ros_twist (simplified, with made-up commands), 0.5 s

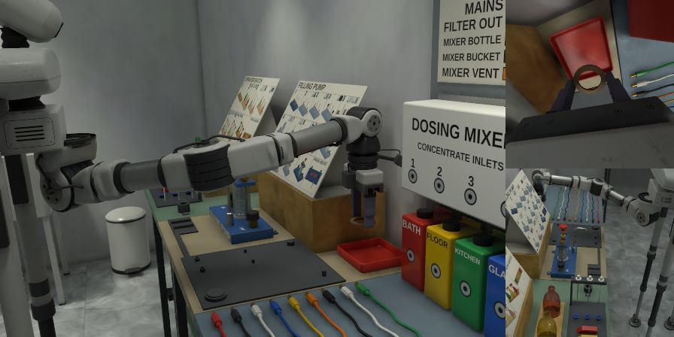R 870 -193 108, 0 1 -100, -10 -100 -1, 57. Base. Camera 315 -1135 485, 29 93 -23, 95 -31 -5

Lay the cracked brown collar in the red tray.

twist: {linear: {x: 0.015, y: 0.000, z: 0.002}, angular: {x: 0.01, y: 0.01, z: -0.01}}
gripper: {position: 0.051}
cmd_vel: {linear: {x: 0.000, y: 0.000}, angular: {z: 0.000}}
